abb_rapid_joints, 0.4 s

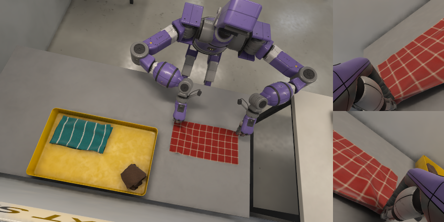R joints 119 48 -90 120 44 -76 77, 554 -119 838, 8 0 -100, 100 3 8, 0, tips 15 43 126, 16 55 126, 6 45 63, -10 43 56. L joints 129 65 -102 122 48 -64 71, 545 229 839, 8 0 -100, -100 -3 -8, 0, tips 15 -41 125, 17 -52 126, 7 -45 63, -10 -43 55. Torso joints 290. Base. Camera 939 -240 1882, -38 4 -93, -20 97 12
T_ROB_R: MoveAbsJ [119.2,47.6,-89.7,119.9,44.3,-76.2,76.6], vmax, fine, tool0;
T_ROB_R: g_MoveTo 0.0;
T_ROB_R: Set_thumb [15.1,42.7,125.5];
T_ROB_R: Set_index [16.1,54.7,126.5];
T_ROB_R: Set_middle [6.1,44.7,62.6];
T_ROB_R: Set_ring [-9.8,42.9,55.6];
T_ROB_L: MoveAbsJ [129.5,65.4,-101.7,122.4,48.4,-63.9,70.6], vmax, fine, tool0;
T_ROB_L: g_MoveTo 0.0;
T_ROB_L: Set_thumb [15.1,-40.8,124.9];
T_ROB_L: Set_index [16.8,-52.3,125.9];
T_ROB_L: Set_middle [6.7,-44.9,62.9];
T_ROB_L: Set_ring [-10.0,-43.5,55.5];
Set_torso [290.0];
Set_base [0.0,0.0,0.0];

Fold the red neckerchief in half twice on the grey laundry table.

T_ROB_R: MoveAbsJ [117.4,48.6,-90.1,123.2,44.5,-78.0,78.1], vmax, fine, tool0;
T_ROB_R: g_MoveTo 0.5;
T_ROB_R: Set_thumb [18.1,71.0,113.4];
T_ROB_R: Set_index [21.8,25.7,113.4];
T_ROB_R: Set_middle [6.0,44.7,63.0];
T_ROB_R: Set_ring [-9.8,42.4,55.7];
T_ROB_L: MoveAbsJ [127.6,67.0,-102.1,125.8,48.0,-65.2,71.9], vmax, fine, tool0;
T_ROB_L: Set_thumb [17.9,-67.4,112.7];
T_ROB_L: Set_index [21.3,-26.2,113.1];
T_ROB_L: Set_middle [6.7,-44.4,63.3];
T_ROB_L: Set_ring [-10.0,-42.8,55.6];
Set_base [0.0,-0.2,0.0];
